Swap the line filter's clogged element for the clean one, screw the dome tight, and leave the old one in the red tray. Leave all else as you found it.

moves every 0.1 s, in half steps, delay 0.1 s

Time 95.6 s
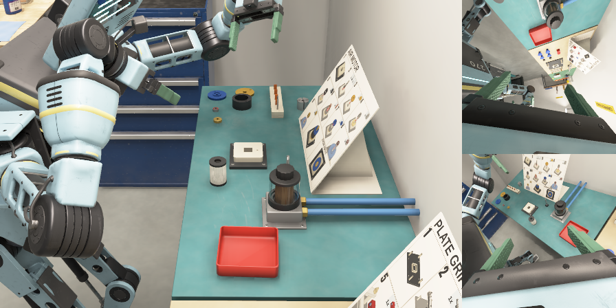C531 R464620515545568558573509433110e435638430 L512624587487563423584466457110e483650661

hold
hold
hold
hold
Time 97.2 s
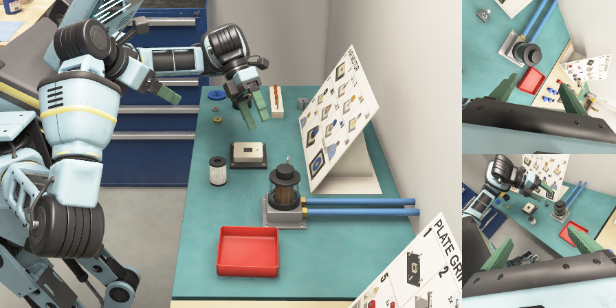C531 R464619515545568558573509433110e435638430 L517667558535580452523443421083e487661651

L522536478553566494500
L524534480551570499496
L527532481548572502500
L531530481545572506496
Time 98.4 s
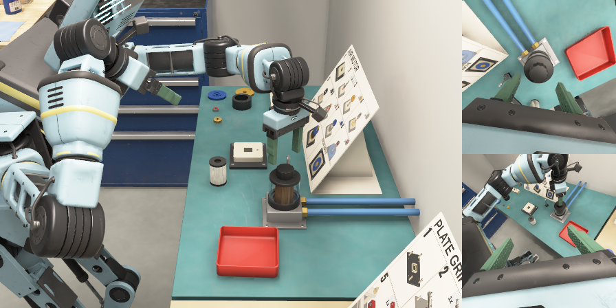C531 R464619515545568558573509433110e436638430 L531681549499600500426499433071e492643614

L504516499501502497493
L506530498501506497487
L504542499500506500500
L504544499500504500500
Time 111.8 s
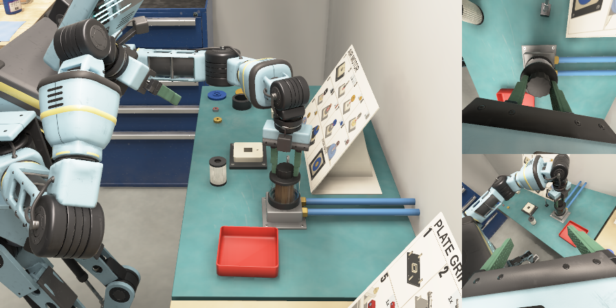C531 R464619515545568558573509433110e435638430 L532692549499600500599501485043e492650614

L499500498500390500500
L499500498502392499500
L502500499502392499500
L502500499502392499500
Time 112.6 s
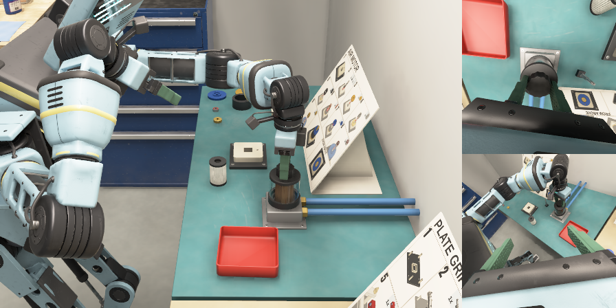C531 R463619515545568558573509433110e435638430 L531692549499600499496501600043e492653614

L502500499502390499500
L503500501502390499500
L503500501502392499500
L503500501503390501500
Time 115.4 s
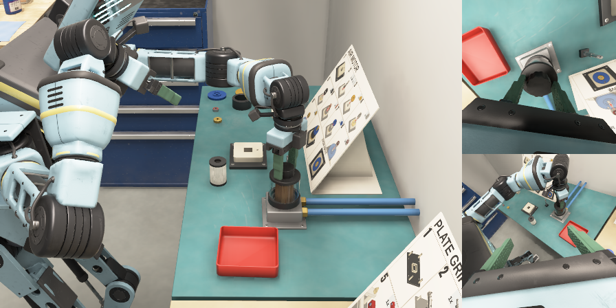C531 R464619515545568558573509433110e435638430 L532692549499600500567501575053e492651614

L500500500500602500500
L500500500500602500500
L500500500500602500500
L500500500501602502500
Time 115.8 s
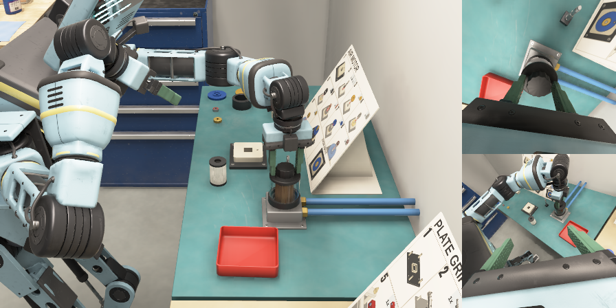C531 R464619515545568558573509433110e435638430 L532692549500600500600500497053e492650614

L500500500501602502500
L500500500498600501500
L500500500498602501500
L500500500500602500500
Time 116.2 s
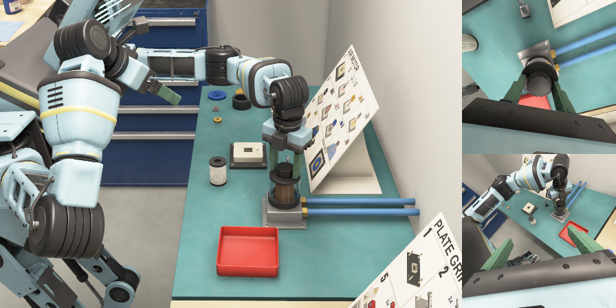C531 R464619515545568558573509433110e435638430 L532692549500600500569500428053e492649614

L500500500500594500477
L500500500500562500500
L500500500500520500500
L500498500500464500500
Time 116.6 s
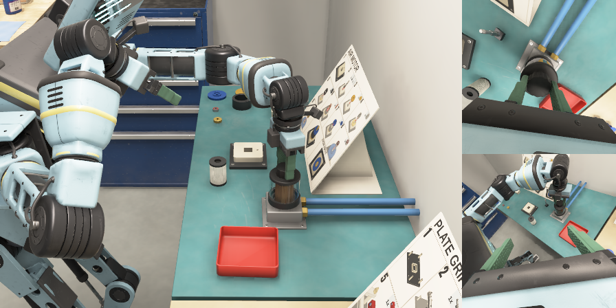C531 R464619515545568558573509433110e435638430 L532692549500600500530500405043e492649614

L500498500500420500500
L500496500500402500500
L500496500500398500500
L500494500500398500500
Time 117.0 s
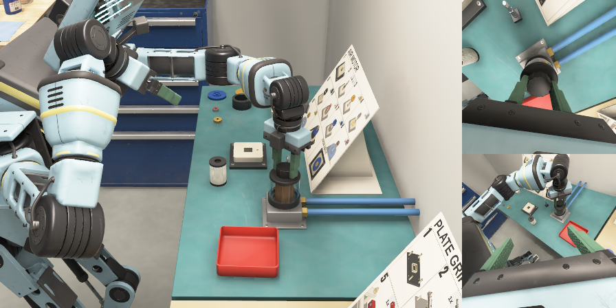C531 R464619515545568558573509433110e435638430 L532692549500600500583500445043e492650614

L500494500500398500500
L500492500500398500500
L500492500502398499500
L500492500502398499500e500506494
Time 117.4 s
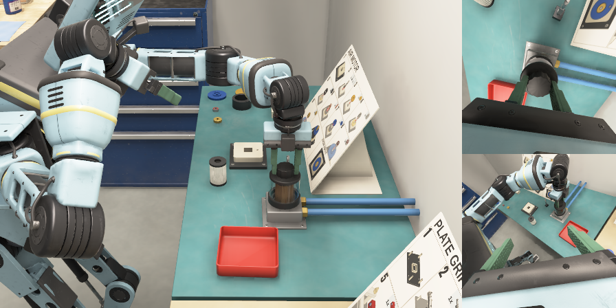C531 R464619515545568558573509433110e435638430 L532692549500600500600500509043e492650614

L500490500500398500500
L500490500500398500500
L500490500500398500500
L500490500500398500500
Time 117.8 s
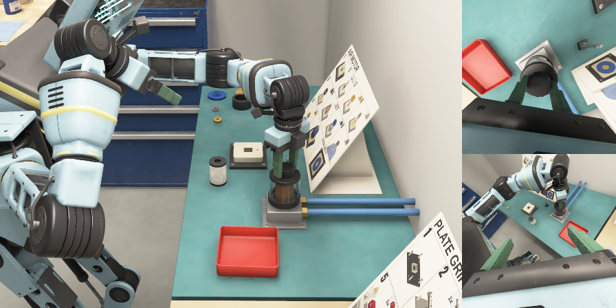C531 R464619515545568558573509433110e435638430 L532692549499600500557501582043e492652614

L500490500502398499500
L500490500502398499500
L502490499502398499500
L502490499502398499500
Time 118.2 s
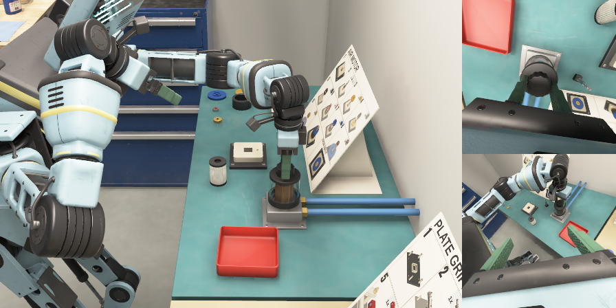C531 R464619515545568558573509433110e435638430 L532692549499600499494501600043e492652614

L502490499502398499500
L500490500502398499500
L501490502502398499500
L501490502502398499500
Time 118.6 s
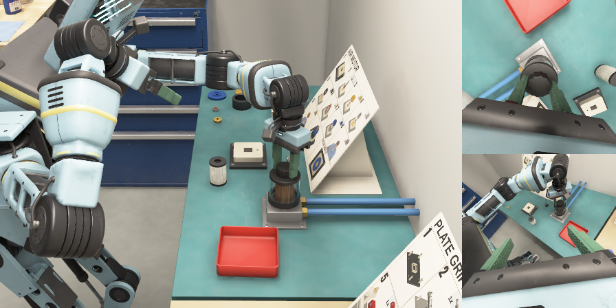C531 R464619515545568558573509433110e435638430 L532692549500600499419501559043e492654614

L501490502502398499500
L500490500502398499500
L500490500502406499500
L500490500502442499500
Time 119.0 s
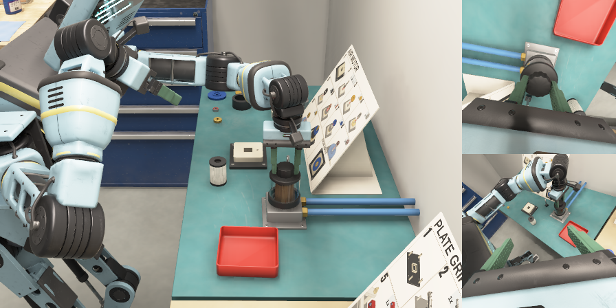C531 R464619515545568558573509433110e435638430 L532691549501600499400501496043e492654614

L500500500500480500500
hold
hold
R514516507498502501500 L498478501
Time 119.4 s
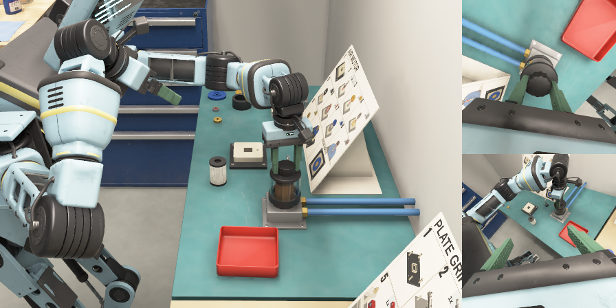C531 R464620515545568558573509433110e435638430 L532691549501600499402501479043e492654613

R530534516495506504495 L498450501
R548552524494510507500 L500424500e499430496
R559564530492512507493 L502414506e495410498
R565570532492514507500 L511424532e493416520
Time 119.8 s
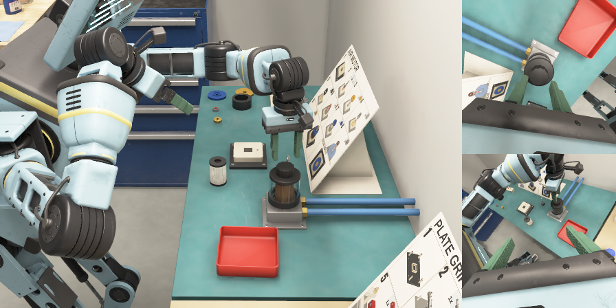C531 R473630520546572552568509428101e441641433 L532676549501600500402501479033e492641613

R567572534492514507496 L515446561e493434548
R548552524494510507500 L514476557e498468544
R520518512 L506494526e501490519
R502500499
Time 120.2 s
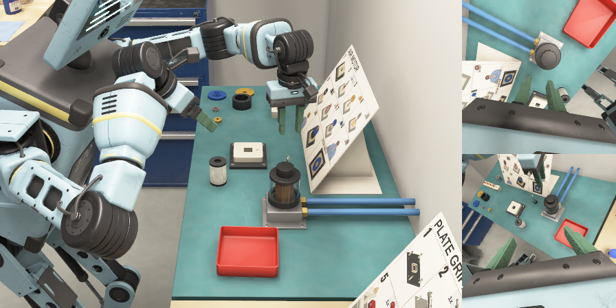C531 R483641525545577545563508423097e446644438 L534669559501600499402501479030e491633620

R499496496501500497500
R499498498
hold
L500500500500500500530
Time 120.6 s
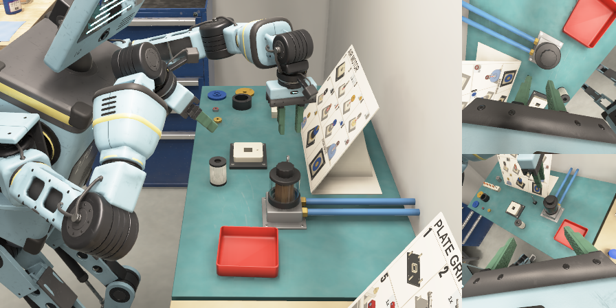C531 R483641524546576546563508423097e446644438 L534669559501600499402501479030e491633620

hold
hold
hold
L500502500500502500500
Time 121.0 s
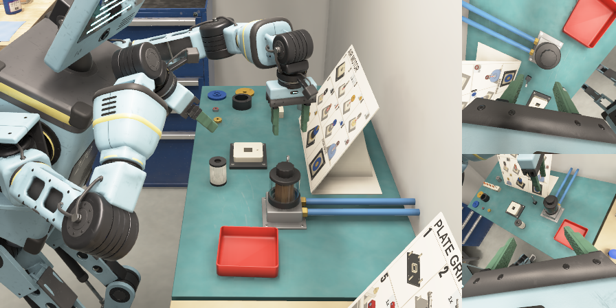C531 R483641524546576546563508423097e446644438 L534669559501600499402501479060e491633620

L500510494500510500500
L497522486500522500500
L494536479501534502500
L493544473501542502500
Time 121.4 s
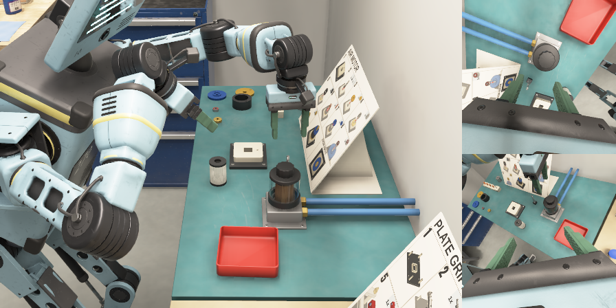C531 R483641525546576546563508423097e446644438 L533672557501600499400501491060e491634620

L494548470500548500500
L493550473500548500500
L493550477500536500500
L496548484500522500496
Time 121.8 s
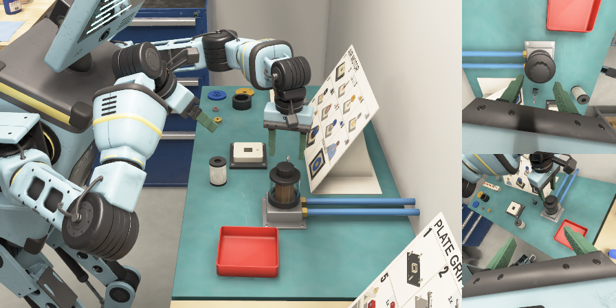C531 R483641524546576546563508423097e446644438 L532684550500600500404500528060e492641615

L497540493500510500500
L499532498
L501520502
L501510502500500500474
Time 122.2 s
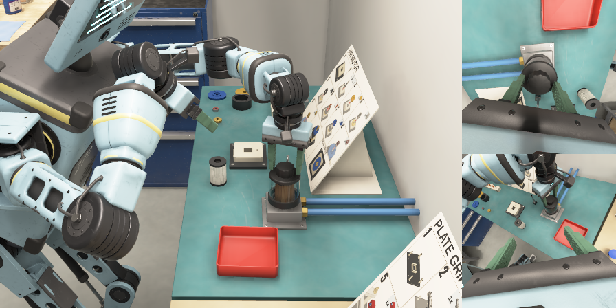C531 R483641525546576546563508423097e446644438 L532691549500600500405500532056e492644615

L500504500
hold
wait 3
L500496500500498500500
L500492500500492500500
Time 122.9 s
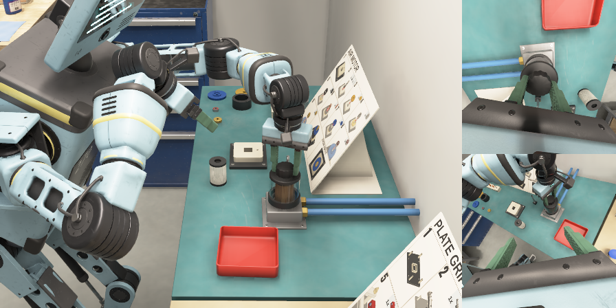C531 R483641525546576546563508423097e446644438 L532692549500600500405500532043e492645615

L500492500500480500500
L500492500500470500500
L500492500500462500500
L499494498500460500500
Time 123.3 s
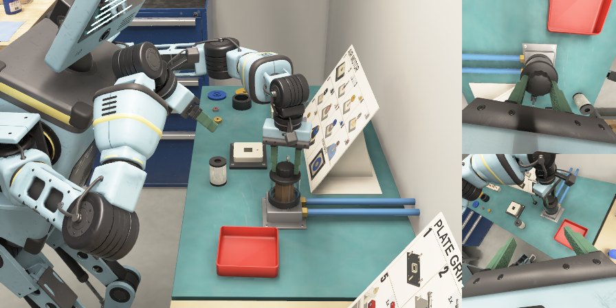C531 R483641525546576546563508423097e446644438 L532691549500600500401500512043e492644615

L500500500500464500500
L500500500500466500500
L500500500500478500500
hold
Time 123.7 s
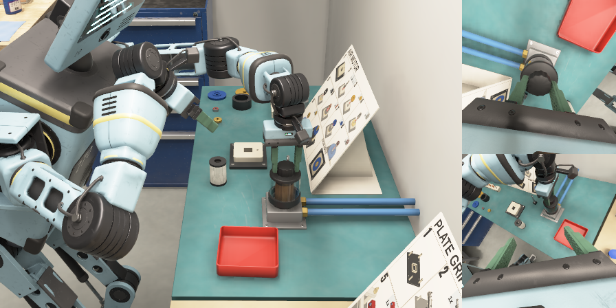C531 R483641525546576546563508423097e446644438 L532691549500600500401500490043e492644615

hold
R514514507498502501481 L500476500
R529530514497506503500 L500450500
R543546522494508507500 L500424500
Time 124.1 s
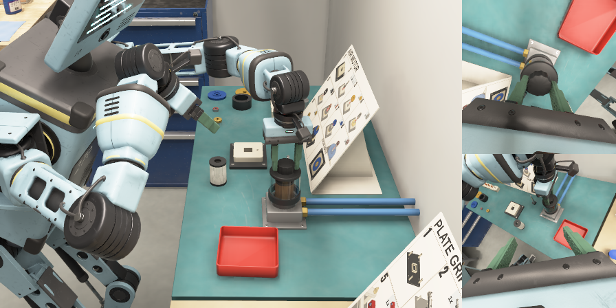C531 R486644526546577544561508421079e448645440 L532685549500600500401500488043e492641614

R552558527492510507500 L500412504
R559566530492512507500 L508420531
R562566531494514507500 L516446562500496500500
R563568533492514507500 L523472590500494500500
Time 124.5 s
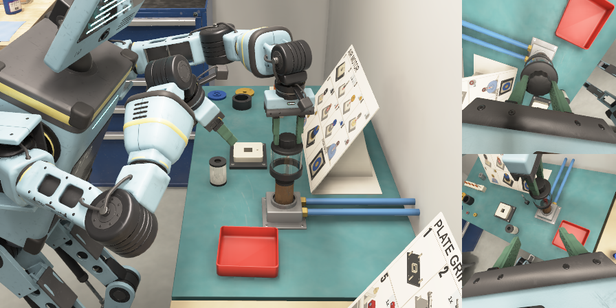C531 R498658532545582536554507416078e455649447 L533669556500600500401500487043e491633618

R563568533491514506500e520510524 L527492606500494500500e494480582
R563568533491514506500e530516548 L527500612500494500500
R562566531492512507500 L525498611500494500500
R562570531493512509500 L523502601501496502500
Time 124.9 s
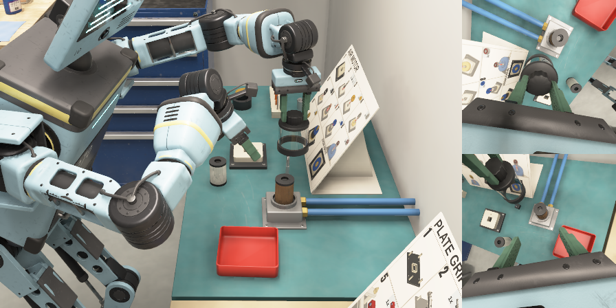C531 R510671539543586527546504411078e460651455 L538668576500600500401500484043e490631632

R564566531492514507500 L522498588500496500500
R559564530491514506500 L515498565502496499500
R554558528493512505500 L509500544
R542544520495508504500 L506498521500498500500
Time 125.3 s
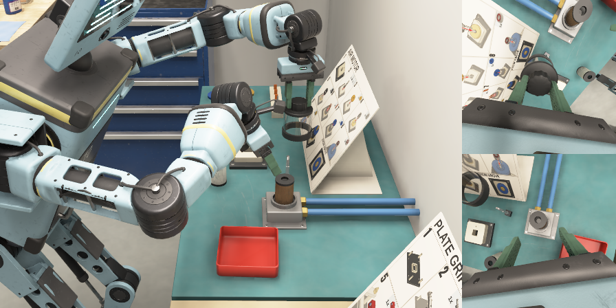C531 R523686545540590517537501407078e466656468 L542669594500600500402500481043e488632644

R529530512497506503500
R514514507
hold
R500500500
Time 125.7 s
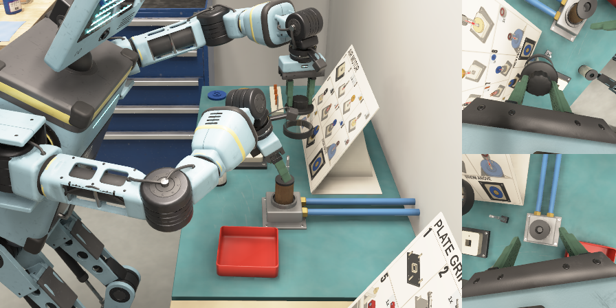C531 R529692548539591514534500406078e469658475 L543668595500600500402500480043e487633645

hold
R502504499500500500495 L500500500
R507520501
R515540505500500500491
R520554507
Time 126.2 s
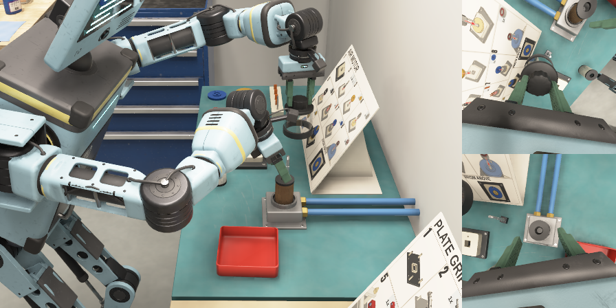C531 R529693548539591514534500406073e469659475 L543669595500600500402500480043e487633645

R523560508499500498496
R518552508
R513536506
R508522503
